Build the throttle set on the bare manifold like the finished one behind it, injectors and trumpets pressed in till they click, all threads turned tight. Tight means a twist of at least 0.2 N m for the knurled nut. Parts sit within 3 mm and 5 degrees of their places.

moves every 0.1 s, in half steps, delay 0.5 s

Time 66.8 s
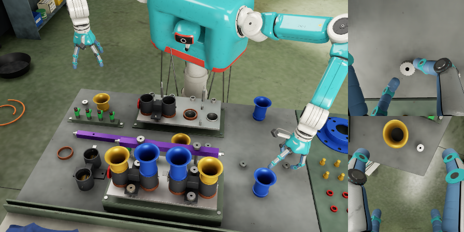C543 R413673522500600500419499558126t500427623i572500623m500572623r428500623e394612591 L604719423485598492452500588034t500524623i596500608m500476623r406500610e639618475

Lt500496500m500504500r498500498
hold
Lt500495500m500505500
Lt500496500m500505500
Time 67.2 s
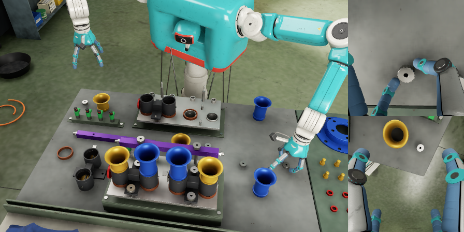C543 R413673522500600500419499558126t500427623i572500623m500572623r428500623e394612591 L604722422485598491452501588034t500524623i596500608m500476623r406500610e638621474

Lt500497499i499500501m500505498r498500498
Lt500493497i497500503m500511495r500500499
Lt500489494i495500504m500516491r503500502
Lt500488494i495500504m500516492r504500504
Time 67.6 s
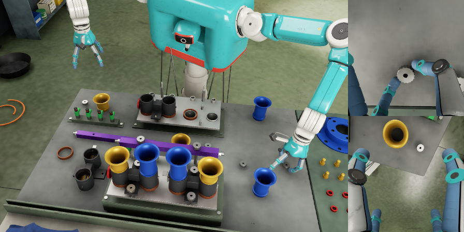C543 R413673522500600500419499558126t500427623i572500623m500572623r428500623e394612591 L604722423485598491452501588026t500520623i596500608m500480623r406500611e638620474

Li495500504r505500504
Li495500504r505500504
Li495500504
Li494500504r505500504
